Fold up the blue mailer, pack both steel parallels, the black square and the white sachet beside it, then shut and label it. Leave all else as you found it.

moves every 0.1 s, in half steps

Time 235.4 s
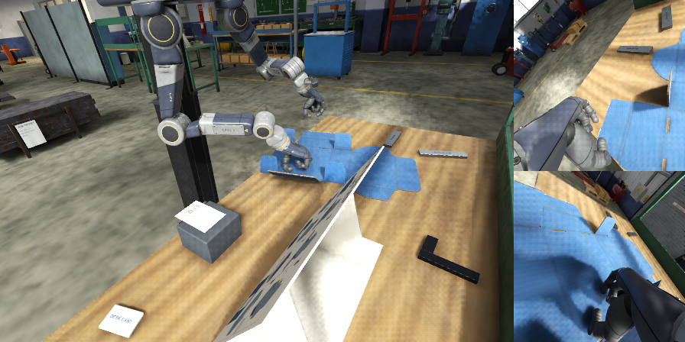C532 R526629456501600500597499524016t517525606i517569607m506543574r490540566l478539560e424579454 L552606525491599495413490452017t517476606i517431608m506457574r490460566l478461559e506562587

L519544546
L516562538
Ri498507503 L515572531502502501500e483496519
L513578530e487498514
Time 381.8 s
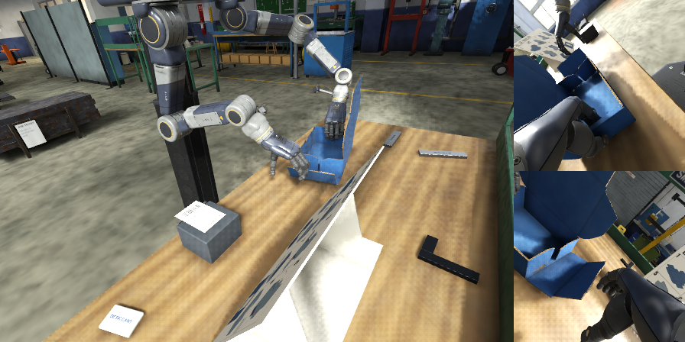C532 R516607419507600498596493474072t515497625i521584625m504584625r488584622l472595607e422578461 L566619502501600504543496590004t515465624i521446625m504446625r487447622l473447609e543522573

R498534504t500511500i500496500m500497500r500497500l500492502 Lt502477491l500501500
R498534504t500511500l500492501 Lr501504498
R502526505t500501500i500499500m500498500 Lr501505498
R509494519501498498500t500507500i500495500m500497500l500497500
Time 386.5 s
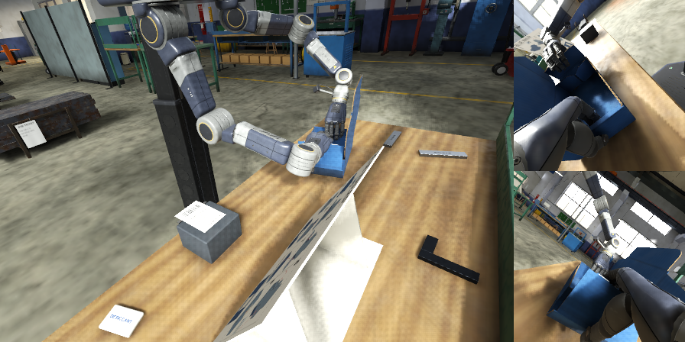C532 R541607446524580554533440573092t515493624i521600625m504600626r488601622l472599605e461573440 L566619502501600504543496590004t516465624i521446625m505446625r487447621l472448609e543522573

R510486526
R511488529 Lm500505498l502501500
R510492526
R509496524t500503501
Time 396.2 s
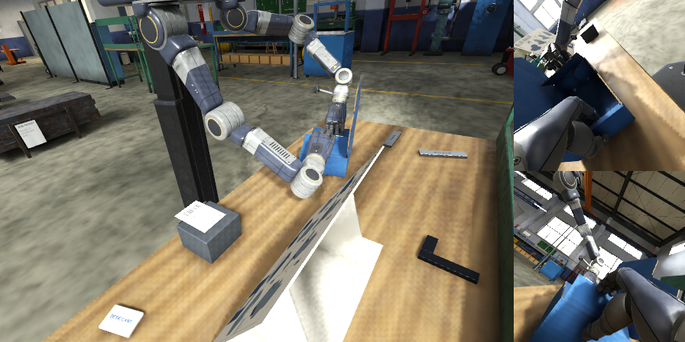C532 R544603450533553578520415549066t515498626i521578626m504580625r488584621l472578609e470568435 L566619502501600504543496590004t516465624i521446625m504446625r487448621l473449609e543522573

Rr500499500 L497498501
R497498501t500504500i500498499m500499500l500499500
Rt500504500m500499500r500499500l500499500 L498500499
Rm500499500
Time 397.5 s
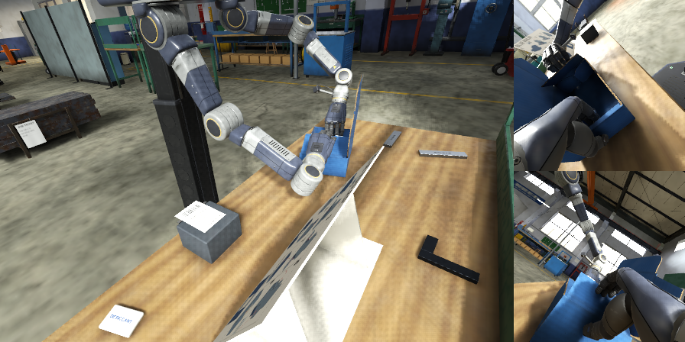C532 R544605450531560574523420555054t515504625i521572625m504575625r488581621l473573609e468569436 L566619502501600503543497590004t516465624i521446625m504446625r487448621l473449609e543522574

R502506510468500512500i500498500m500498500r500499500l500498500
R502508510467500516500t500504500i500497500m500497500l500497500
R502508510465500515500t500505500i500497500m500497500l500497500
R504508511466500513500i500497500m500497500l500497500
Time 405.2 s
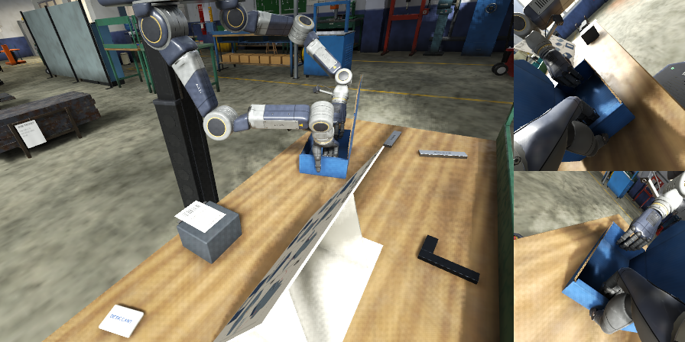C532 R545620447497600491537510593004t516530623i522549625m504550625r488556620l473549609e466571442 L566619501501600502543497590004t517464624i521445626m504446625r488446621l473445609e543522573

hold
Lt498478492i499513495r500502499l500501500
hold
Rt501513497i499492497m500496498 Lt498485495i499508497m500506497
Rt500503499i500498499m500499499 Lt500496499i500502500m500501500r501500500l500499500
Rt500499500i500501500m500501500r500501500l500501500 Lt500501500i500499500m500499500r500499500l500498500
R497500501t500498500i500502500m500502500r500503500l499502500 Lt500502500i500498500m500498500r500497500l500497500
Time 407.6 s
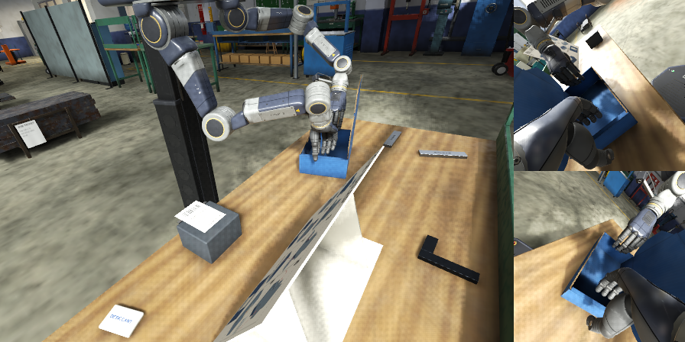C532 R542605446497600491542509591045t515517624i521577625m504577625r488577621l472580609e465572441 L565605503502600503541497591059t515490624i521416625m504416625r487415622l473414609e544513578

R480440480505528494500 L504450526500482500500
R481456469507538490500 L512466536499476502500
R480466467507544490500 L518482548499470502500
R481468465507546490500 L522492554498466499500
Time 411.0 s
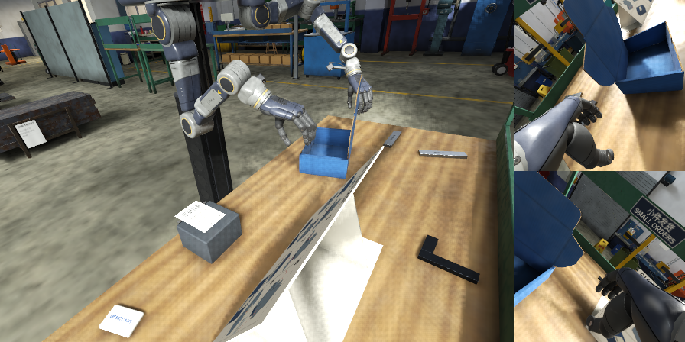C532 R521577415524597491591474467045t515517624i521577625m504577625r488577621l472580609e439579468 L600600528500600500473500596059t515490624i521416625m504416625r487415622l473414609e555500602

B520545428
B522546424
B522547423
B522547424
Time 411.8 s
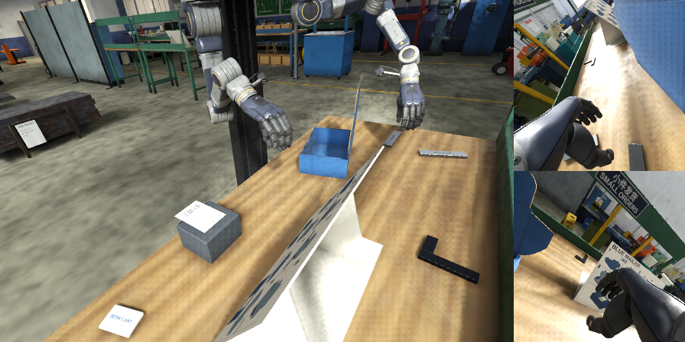C532 R507577411518597481568474431045t515517624i521577625m504577625r488577621l472580609e456579495 L627600479500600500518500598059t515490624i521416625m504416625r487415622l473414609e619499565

B513530451
B510524461
B507518471
B505512481
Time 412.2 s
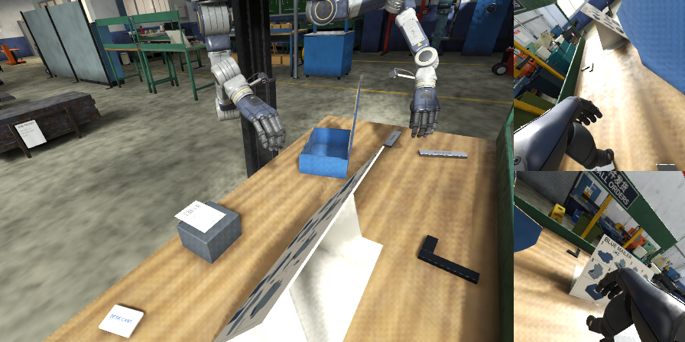C532 R504577411516597480560474425045t515517624i521577625m504577625r488577621l472580609e463579501 L630600466500600500528500596059t515490624i521416625m504416625r487415622l473414609e633499550

hold
hold
hold
hold
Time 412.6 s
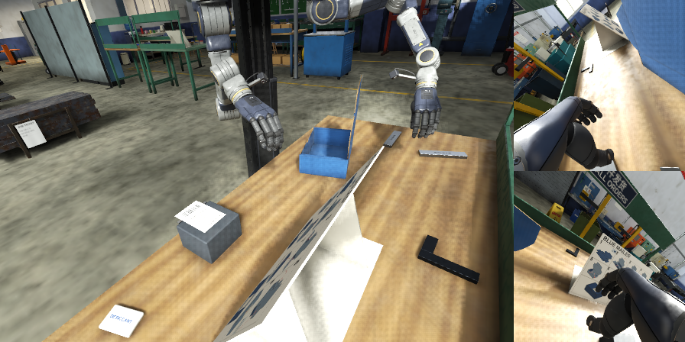C532 R502577411516597479559474424045t515517624i521577625m504577625r488577621l472580609e463579501 L629600465500600500529500596059t515490624i521416625m504416625r487415622l473414609e634499548

hold
hold
L538500499
L574502501
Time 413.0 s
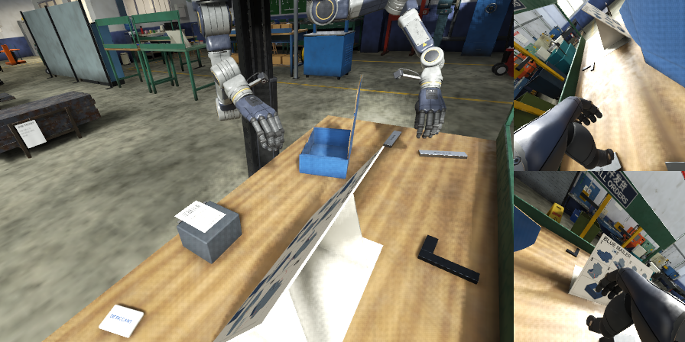C532 R503577411516597479559474424045t515517624i521577625m504577625r488577621l472580609e463579501 L636600464500600500529500596059t515490624i521416625m504416625r487415622l473414609e634501549

L589502503500498500500
L587504502
L575514499
L562528499
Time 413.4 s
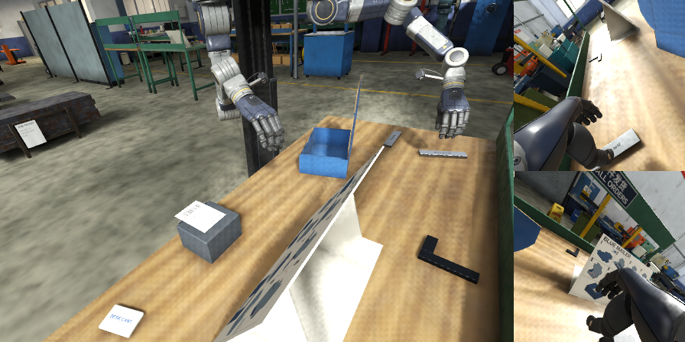C532 R503577411516597479559474424045t515517624i521577625m504577625r488577621l472580609e463579501 L654603465500600500528500596059t515490624i521416625m504416625r487415622l473414609e634509547

L539548500
L522558499
L508540501
hold
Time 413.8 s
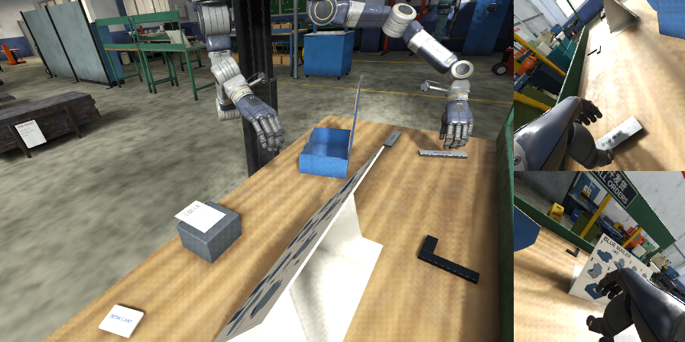C532 R503577411516597479559474424045t515517624i521577625m504577625r488577621l472580609e463579501 L659613465500600500528500596059t515490624i521416625m504416625r487415622l473414609e633520542

hold
L497496501
L497504501500498500500t500495500i500504500m500504500r500504500l500503500
L500530504500496500500t500494500i500505500m500505500r500505500l500504500
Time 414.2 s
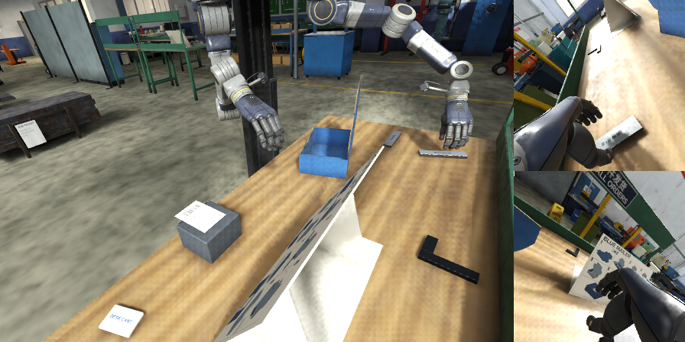C532 R503577412516597479559474424045t515517624i521577625m504577625r488577621l472580609e463579501 L659614465500600500527500596054t515488624i521418625m504419625r487418622l473416609e633520542

L501556507500494500500i500505500m500505500r500505500l500504500
L499554506t500496500i500505500m500505500r500505500l500504500
L498538504t500496500i500505500m500505500r500505500l500504500
L499518502t500496500i500505500m500505500r500505500l500504500
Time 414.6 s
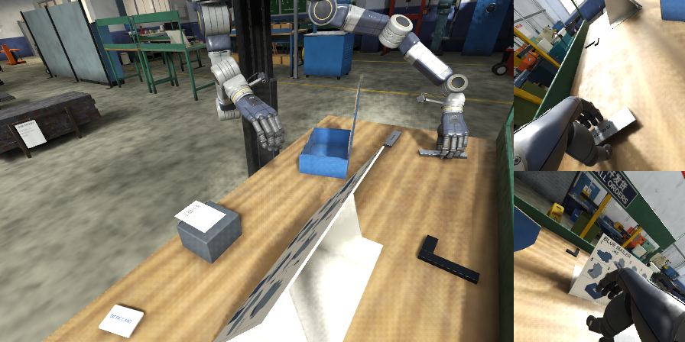C532 R503577411516597479559474424045t515517624i521577625m504577625r488577621l472580609e463579501 L659625466500600500525500597043t515483624i521425625m504425625r487424622l473421609e630529540

L497504501t500496500i500505500m500505500r500506500l500504500
Lt500496500i500505500m500505500r500506500l500504500
Lt500496500i500505500m500505500r500506500l499504500
Lt500495500i500506500m500505500r500506500l499504500
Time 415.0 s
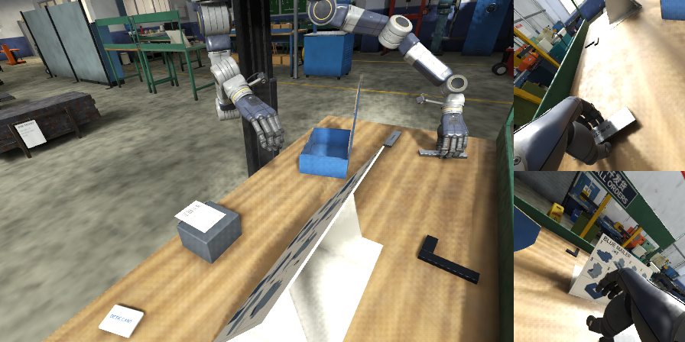C532 R503577411516597479559474424045t515517624i521577625m504577625r488577621l472580609e463579501 L659624466500600500525500597034t515479625i521430626m504431625r487431622l472427609e630529539

Lt500495500i500506500m500499500r500501500l500504500
Lt500495500i500506500m500498500l500505500
Lt500498500i500502500m500501500r500502499l500507500
Lt501485496i499509497m500506498l500506500
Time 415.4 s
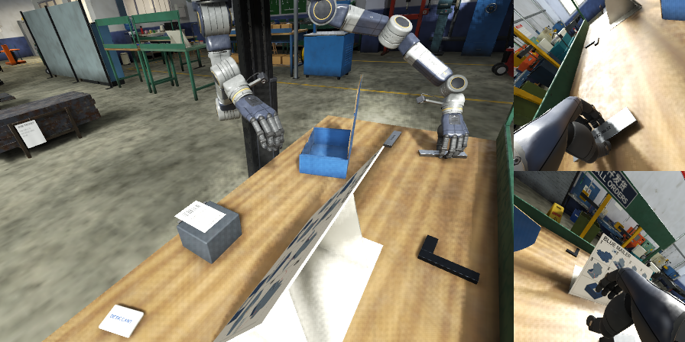C532 R503577411516597479559474424045t515517624i521577625m504577625r488577621l472580609e463579501 L659624466500600500525500597030t515477625i521433626m504432625r487433622l472434609e630529539

Lt502471490i499516494m500510497r500504499
Lt504462484i499521492m501511496r501505499
Lt504464486m501510497l500501500
L497498501t504464485i499522492m501511496r501506498l500502500
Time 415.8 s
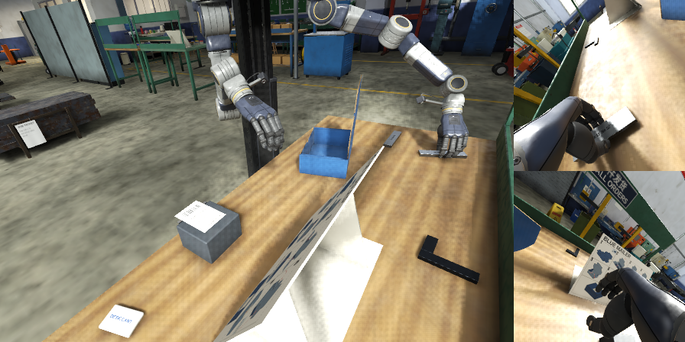C532 R503577411516597479559474424045t515517624i521577625m504577625r488577621l472580609e463579501 L659625466500600500525500597026t515474624i521434625m504433625r488433622l473436609e630529539

L497490501
L497474501
L499436502
L500406504499498497500t502464485r500503499
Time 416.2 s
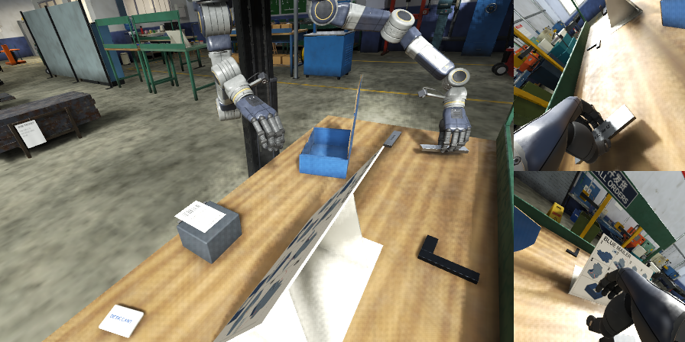C532 R503577411516597479559474424045t515517624i521577625m504577625r488577621l472580609e463580501 L660616466500600500525500597026t517474624i520433625m504434625r488435621l473438609e632524542

L502402510500492500500
L505416518500484500500
L515444531500474500500
R497500501 L522466543500466500500
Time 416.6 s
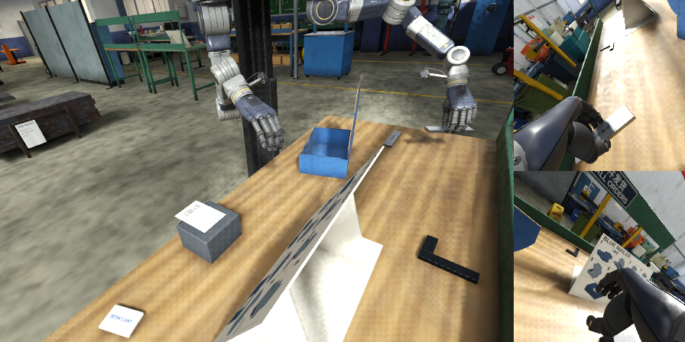C532 R503577411516597479559474424045t515517624i521577625m504577625r488577621l472580609e463579501 L662601471500600500510500600026t517474624i520433625m504434625r488435621l473438609e634509551

L527480552500460500500
L527488552500458500500
L514494533500474500500
L502494510500492500500t501464485
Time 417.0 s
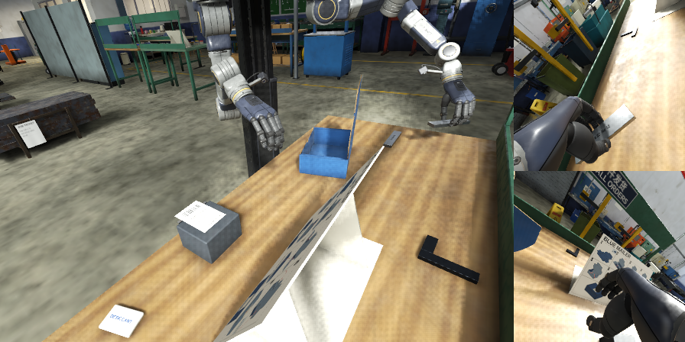C532 R503577412516597479559474424045t515517624i521577625m504577625r488577621l472580609e463579501 L667600480500600500486500599026t517474624i520433625m505434625r488435621l473438609e633503558

hold
hold
hold
hold
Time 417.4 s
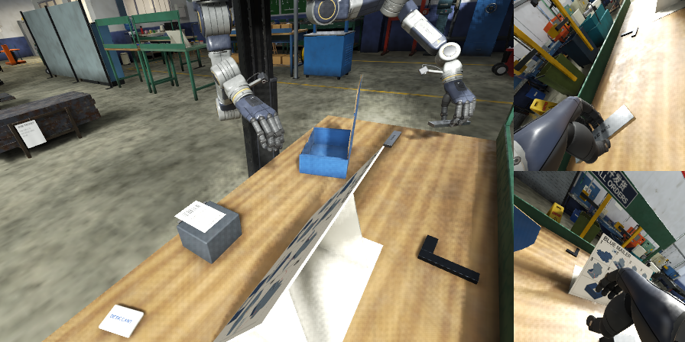C532 R503577411516597479559474424045t515517624i521577625m504577625r488577621l472580609e463579501 L667600479500600500486500599026t516474624i520433625m504434625r488435621l473438609e633502558

B499497502
B495488508
B490476517
B486464526
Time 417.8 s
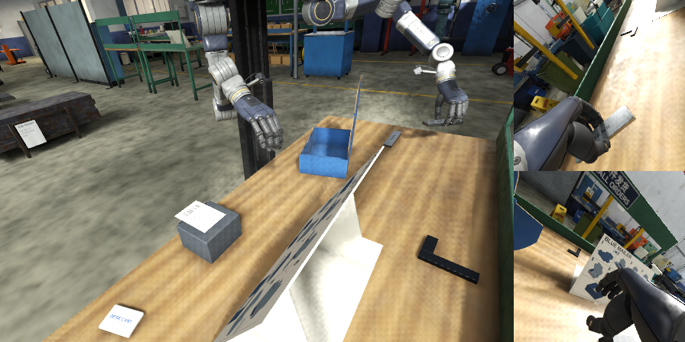C532 R501577411516597480562474426045t515517624i521577625m504577625r488577621l472580609e459579500 L662601485499600500483499598026t516474624i520433625m504433625r488435621l473438609e627502561

B483455533
B480448538
B479444540
L500498500 B479443541
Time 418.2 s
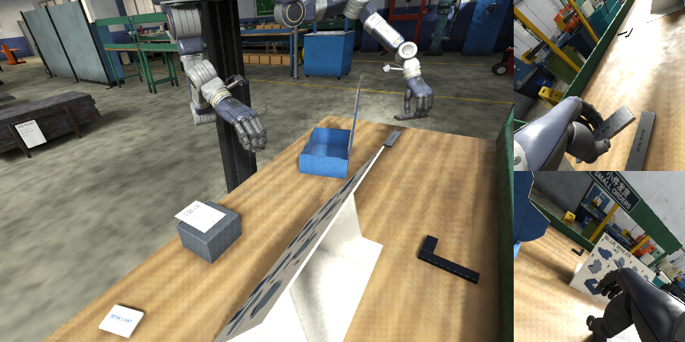C532 R490577411519597482570474434045t515517624i521577625m504577625r488577621l472580609e440579494 L642600503500600500471500596026t516474624i520433625m505433625r488435621l473438609e600502574

B480446539
Lt501465485m500511496r500502500 B482451536
B485459530
B488469523
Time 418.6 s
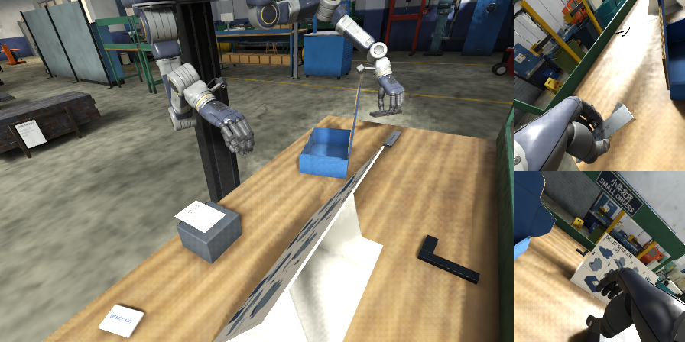C532 R482577408521597484577474441045t515517624i521577625m504577625r488577621l472580609e423579486 L623599516500600500462500592026t515474624i520433625m504433625r487434621l473438609e573503583

B492481514
hold
hold
L498502505500498500500 B500500500
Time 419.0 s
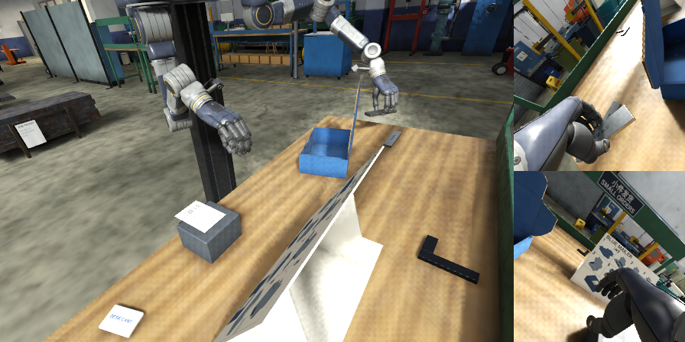C532 R481578408521597485578474443045t515517624i521577625m504577625r488577621l472580609e419579484 L621600518500600500460500592026t515474624i520433625m504433625r487434621l473438609e567503584

L458506514500488500500
L413506522500478500500
L392506526500474500500
L396510526500474500500
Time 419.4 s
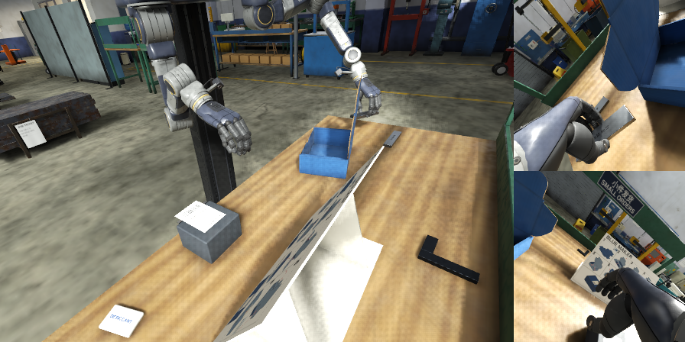C532 R480577408521597484578474443045t515517624i521577625m504577625r488577621l472580609e418579484 L603603522500600500445500584026t514474624i520433625m504433625r487434621l473438609e564494588

L409508518500476500500
L419502510500476500500e496480500
L418490498500478500500e493492506
L411480488500478500500e495496506
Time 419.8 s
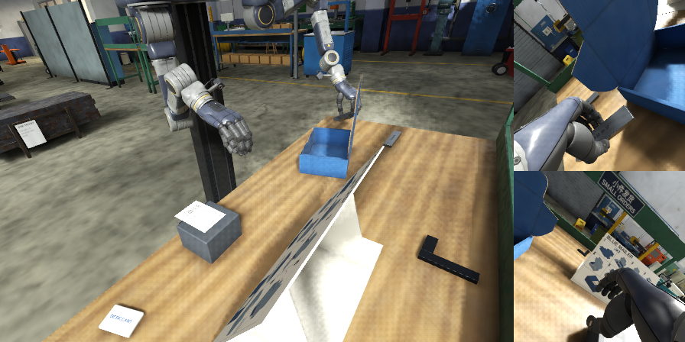C532 R481578408521597484578474443045t515517624i521577625m504577625r488577621l472580609e418579484 L584603523500600500431500573026t514474624i520433625m504433625r487434621l473438609e562489589

L416472467500478500500e502514496
L425476447500478500500e512536492
L440484429500480500500e522562479
L455490416502482501500e528584458
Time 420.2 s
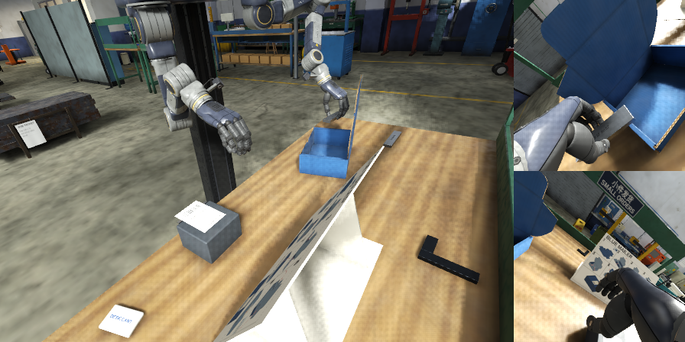C532 R481577408521597484578474443045t515517624i521577625m504577625r488577621l472580609e418579484 L570599510500600500420500560026t514474624i520433625m504433625r487434621l473438609e564497588

L458494409502482501500e536578431
L459494407500480500500e536570406
L459492405498480499500e527564391
L459494407500480500500e517560385
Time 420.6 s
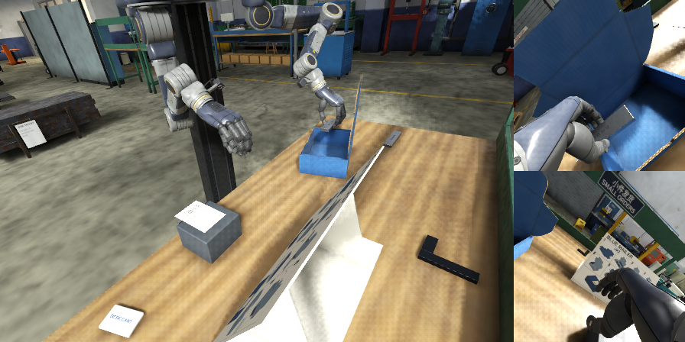C532 R481577408521597484578474443045t515517624i521577625m504577625r488577621l472580609e419580484 L561599489499600500412500548026t514474624i520433625m504433625r487434621l473438609e571514569

L464502414501482498500e506554389
L468514424499484497500e496550402
L480534443498488499500e488546424
L488556464500492500500e485546451
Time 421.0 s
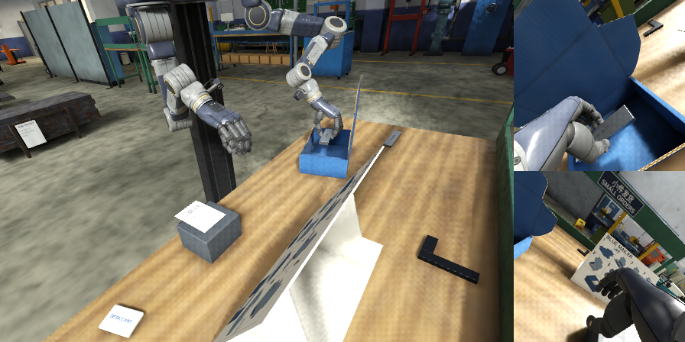C532 R481578408521597485578474443045t515517624i521577625m504577625r488577621l472580609e418579484 L556605474500600500407500537026t514474624i520433625m504433625r487434621l473438609e571525548

L497576481e482548472
L501588494e480548482
L500570500e484536491
L499536502e491518496
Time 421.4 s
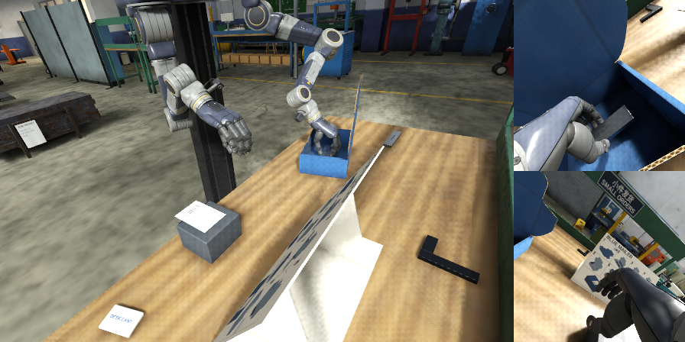C532 R481577408521597484578474443045t515517624i521577625m504577625r488577621l472580609e418580484 L556621472500600500407499537026t514474624i520433625m504433625r487434621l473438609e567536543

L499514502e496506498
L498510504e497506497
L498508504e498504499
L499502502e500502500
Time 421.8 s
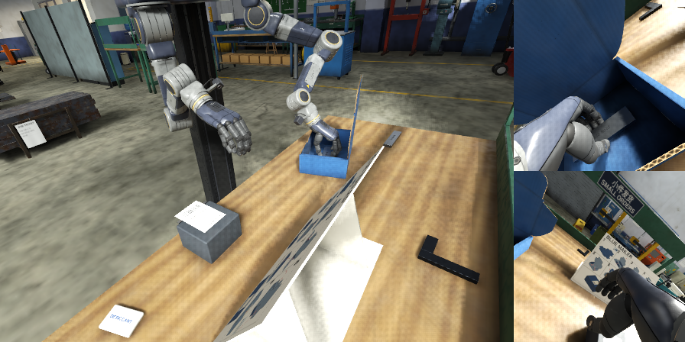C532 R481577408521597484578474443045t515517624i521577625m504577625r488577621l472580609e418579484 L556624472500600500407500537026t514474624i520434625m504433625r487433621l473438609e566537543

Le500502500
hold
L500498500500500500500
hold
L499498502
hold
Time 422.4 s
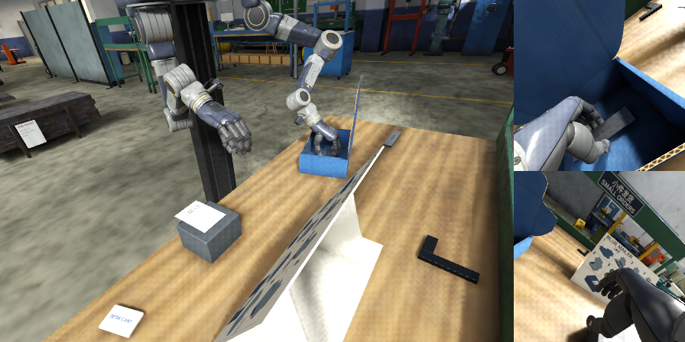C532 R481578408521597485578474443045t515517624i521577625m504577625r488577621l472580609e419580484 L556624472501600500407500537026t514474624i520434625m504434625r487433622l473438609e566537543

hold
L499496502
hold
Lt503465486r500504499
hold
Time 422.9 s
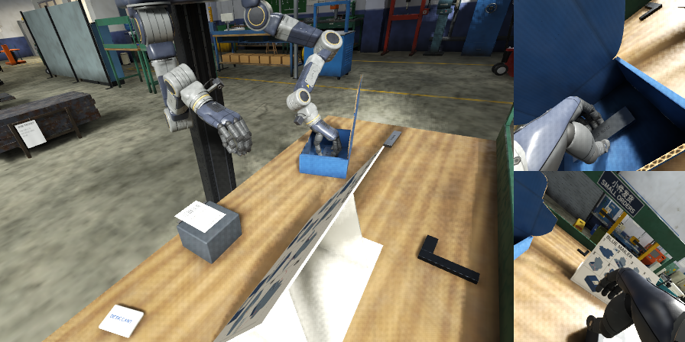C532 R481577408521597485578474443045t515517624i521577625m504577625r488577621l472580609e419580484 L556624472500600500407500537026t515474624i520434625m504434625r487433622l473438609e567537543

L497500501t502478493i500513496m500507497r500503499
Lt500496499i500502499m500501499r500501500
L497498501t500501500i500499500m500499500r500498500l500499500
Lt500502500i500498500m500498500r500497500l500497500
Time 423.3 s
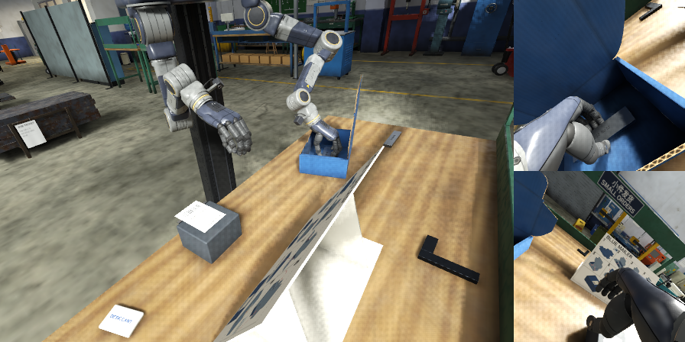C532 R481577408521597484578474443045t515517624i521577625m504577625r488577621l472580609e419580484 L556624472501600500407501537028t515476624i520433625m504433625r487433622l473438609e566537543

Lt500503500i500497500m500497500r500496500l500495500
Lt500506500i500494500m500494500r500494500l500491500
Lt500512500i500487500m500486501r500488500l500484500
Lt500512500i501487500r500487500l500483500
